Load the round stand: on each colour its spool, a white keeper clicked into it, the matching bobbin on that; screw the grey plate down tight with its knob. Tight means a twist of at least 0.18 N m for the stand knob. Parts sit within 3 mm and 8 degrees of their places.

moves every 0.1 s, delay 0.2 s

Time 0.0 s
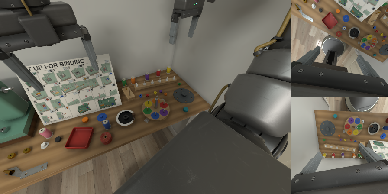C547 R536541370500600500422500437110e576474320 L455538301500600500578500563110e438464229

hold
R500498500 L500498500
R500494500e500495500 L500494500e500495500
R500489500e500489500 L500489500e500488500
R500483499e501483501 L500484499e499482500
R500479499e500479500 L500479499e500479500
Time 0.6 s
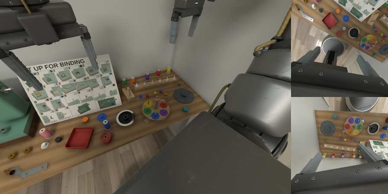C547 R536541370500600500422500437110e576475320 L455537301500600500578500563110e438465229

R499474499e498476498 L500474499e501477499
R500472500e497475498 L500472500e502477499
R500475500e498476499 L500475500e501477499
R500477500e499477499 L500476500e501477500
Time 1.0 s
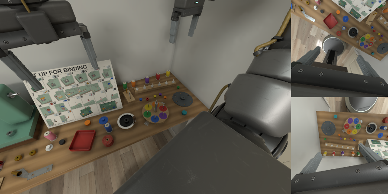C547 R536540370500600500422500437110e576475320 L455537301500600500578500563110e438465229

R500477500e500477500 L500477500e500478500
R500478500e501478501 L500479500e499478500
R500478500e501478501 L500479500e499478500
R500478500e500478500 L499478500e500477500
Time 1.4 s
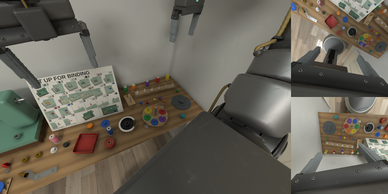C547 R536539370500600500422500437110e575475319 L455536301500600500578500563110e439465229

R500477500e500477500 L499477500e500478500
R500477499e500477500 L500476500e500477500
R500477499e500477500 L500477499e500477500
R500477500e500477500 L500477499e500477500
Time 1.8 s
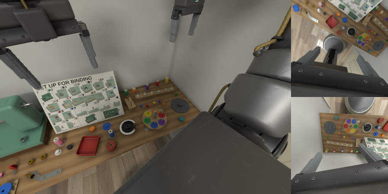C547 R536539370500600500422500437110e575475319 L455536301500600500578500563110e439465229

R500478500e500478500 L500478500e500477500
R500478500e500478500 L500479500e500478500
R500478500e500478500 L500479500e500478500
R500478500e500478500 L500478500e500478500
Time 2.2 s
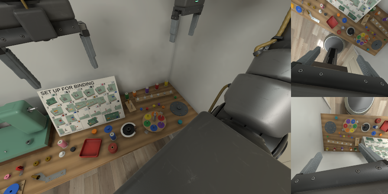C547 R536539370500600500422500437110e575475319 L455536301500600500578500563110e439465229

R500478499e500479501 L500478500e500478500
R500479500e501479501 L500479499e499478500
R499483500e503480502 L500483499e498479501
R499488500e504485503 L500488500e497483502
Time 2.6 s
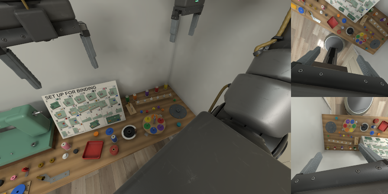C547 R536539370500600500422500437110e575475319 L455536301500600500578500563110e439465229

Re502492502 L500494500e498491501
R500498500
hold
hold
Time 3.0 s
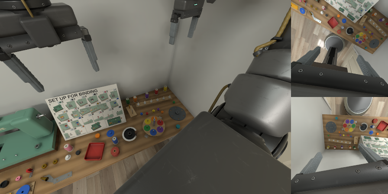C547 R536542370500600500422500437110e576475320 L455538301500600500578500563110e438464230

hold
hold
B500500502
B498500509
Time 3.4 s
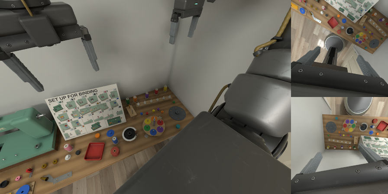C547 R536541370500600500422500437110e576474320 L455538301500600500578500563110e438464230

B494500522
L499499499 B490500536
R498499497 L498499497 B487499548
B484499559
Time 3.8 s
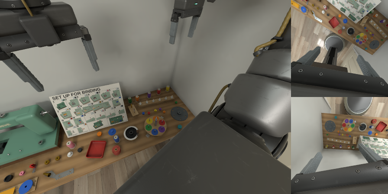C547 R536541370500600500422500437110e577474319 L455538301500600500578500563110e438464230

R498499499 B482499567
B480499572
R500499500 B479499576
L501499499 B479499576
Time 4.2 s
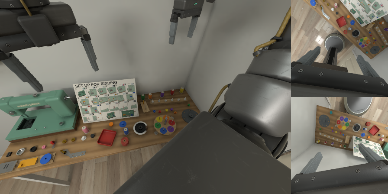C547 R536541370500600500422500437110e578474319 L454538301500600500578500563110e438464232

L500499498 B481499572
B482499567
B484499560
B486499551
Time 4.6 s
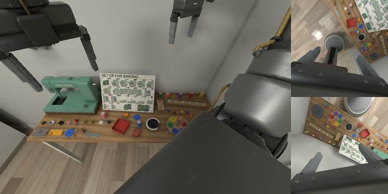C547 R536541370500600500422500437110e578474320 L454538300500600500578500563110e437464232

B490499538
R502501500 L502500501 B493499525
B497500512
R502500501 L501500502
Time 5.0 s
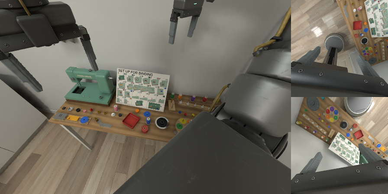C547 R536541370500600500422500437110e577474320 L454538300500600500578500563110e438464230

L501500502
hold
hold
hold
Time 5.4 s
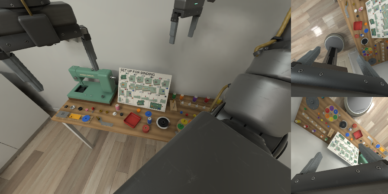C547 R536541370500600500422500437110e576474320 L455538301500600500578500563110e438464229

R508507495500499500460e509501495 L493502493500497500500
R517515491500498500460e520503491 L486506488500494500500
R526523487500498500460e532510492 L476511480500490500500
R530527484500497500460e538516494 L469514473500487500500
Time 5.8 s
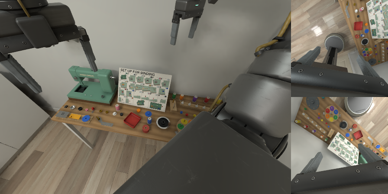C547 R538543369500600500423500437100e577474319 L453539299500600500576500565110e437464229

R534533482500496500469e540518491 L463516468500485500500e461500478
R536537481500495499500e539518487 L461517467500484500500e452505480
R537539481500494499500e539522489 L459518466500484500500e447510481
R536540482500493499500e535521488 L459518466500484500500e448514481
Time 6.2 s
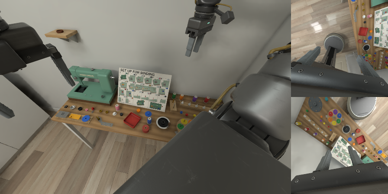C547 R551555363500600500426500433048e591480316 L440544289500600500563500578110e425463222

R536541482499493499500e530519486 L459518467499483500500e455513477
R536542483499493499500e529521488 L460518467499483500500e458515476
R536543484499492499500e529526492 L461518466499483501500e459517475
R536545485499491499500 L460518466500484501500e461519472
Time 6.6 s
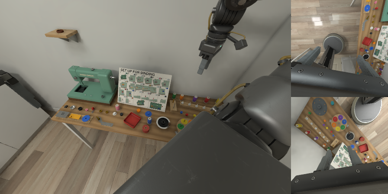C547 R566572355501600499433500426048e607488311 L423552275501600500543500590110e404468213

R535544487499490498500 L460518467500484501500e462522472
R535545489499489497500 L460518467500483500500e466523470
R535546491498488496500 L461517468499484500500
R534546494498487496500 L464516470499485500500
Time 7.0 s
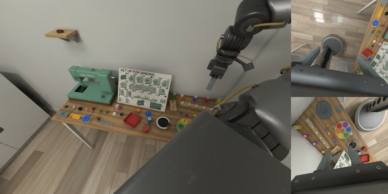C547 R580590350502600498443500418048e618500308 L407560261500600501521499598110e387476202

R535546497498487495500 L472512477500489501500
R537548500498486494500 L481508484500492501500
R538546504498485493500 L491504492
R538546509498483492500
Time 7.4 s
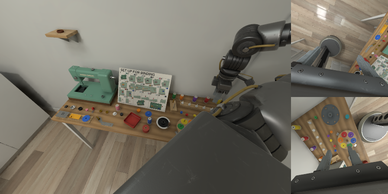C547 R594610347508600496459500409048e624510309 L394566250500600501502499600110e377485190

R538544514498483491500
R539542517499483490500
R538538521499483489500
R538535525500483488500 L500499500500499500500
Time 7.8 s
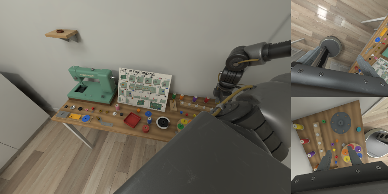C547 R609628351519598496481499402048e624519316 L392566249500600500500500600110e376486188

R538532530501484488500
R538529534501484488500 L500500500
R538525538502485487500
R539524541503485486500
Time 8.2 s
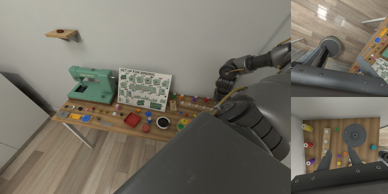C547 R624643361534594501504500400048e622530325 L392566249500600500499500600110e376486188

R539521543503486487500
R539518545503487488500
R538516547503490491500
R536515547503493493500
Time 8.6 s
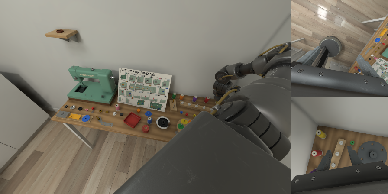C547 R640653377548587512525499403048e620542332 L392566249500600500499500600110e376486188

R534515546
R531516542
R523516531
R515515519
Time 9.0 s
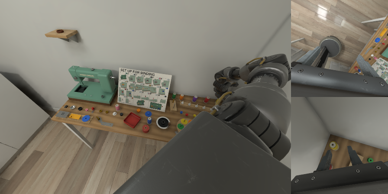C547 R654659395554582518533499406048e616557337 L392566249500600500499500600110e376486188

R507508509
hold
hold
hold
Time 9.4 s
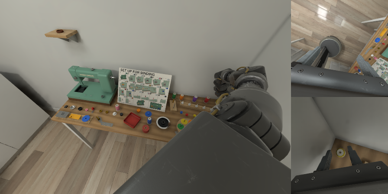C547 R659665402554582518533499406048e610571341 L392566249500600500499500600110e376486188

hold
R501506500
R501512500
R500518500
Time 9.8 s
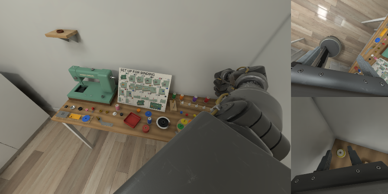C547 R659664403554582519533500406048e610571341 L392566249500600500499500600110e376486188

R500519500501500500500
R500517500
R500512499
R499506500
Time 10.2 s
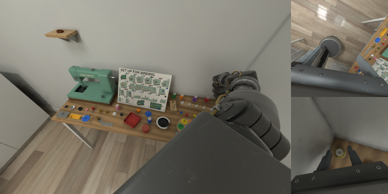C547 R659672402554582519533500406048e607577341 L392566249500600500499500600110e376486188

hold
R500500500
R500500500500500500473
hold
hold
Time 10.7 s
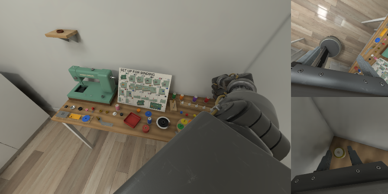C547 R659674403554582519533500406048e605580342 L392566249500600500499500600110e376486188

hold
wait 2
R500499500
R500496500
R500491499
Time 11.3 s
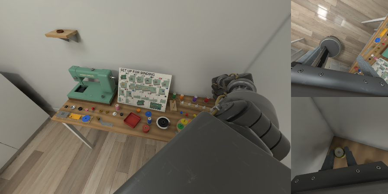C547 R659674403554582519533500406031e605580342 L392566249500600500499500600110e376486188

R500481496500503500500
R500473493500506500500
R497472488500511500500
R495476483500516500500
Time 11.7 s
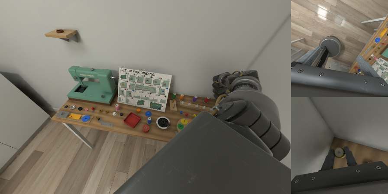C547 R659669402555582518530501405031e607576341 L392566249500600500499500600110e376486188

R491482480499519500500
R488487478499520500500
R485490478500520500500
R482492478500520500500
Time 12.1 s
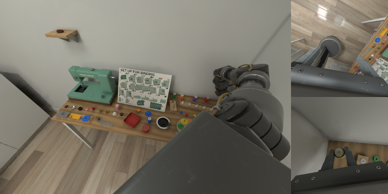C547 R657660395557582506509500400031e610568341 L392566249500600500499500600110e376486188

R478493477499521500500
R475495477499520500500
R476497480499517500500 L499500500
R478498484500514500500
